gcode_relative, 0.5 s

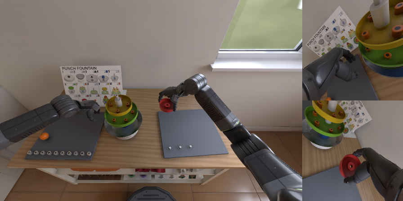R 524 -91 958, 0 0 -100, 71 71 0, 82, tips 15 0 125, 24 97 125, 6 97 125, -10 42 56, -22 42 51. L 475 307 922, 0 0 -100, -100 0 0, 38, tips 15 -20 124, 24 -73 125, 6 -73 126, -10 -40 66, -21 -40 59. Base. Head 0 46. Camera 74 1 1462, 69 0 -72, 0 -100 0

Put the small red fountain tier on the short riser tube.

T1 G91 G1 X-8.8 Y98.0 Z61.7 A0.1 B0.1 C2.9 S67.5
